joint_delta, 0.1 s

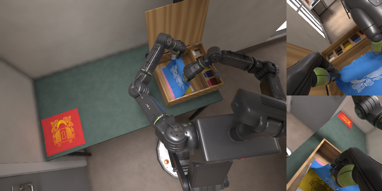R joints 69 23 -71 101 90 -71 -31, 391 42 190, 2 -1 -100, -24 97 -1, 0, tips 18 48 120, 22 59 125, 5 38 120, -12 48 122, -28 49 109. L joints 65 26 -53 77 84 -78 -38, 552 78 197, 0 0 -100, -21 98 0, 0, tips 13 -52 122, 22 -48 125, 2 -48 126, -12 -47 121, -28 -49 109. Torso joints 470. Base. Camera -19 337 1194, 32 -1 -95, -12 -99 -3

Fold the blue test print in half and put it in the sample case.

R483527501502503504471500t501520489i499483493m500500500r500500500l500500500 L500478479481492524501500t506471483i496519490m503510494r500500500l500500500 B500500500
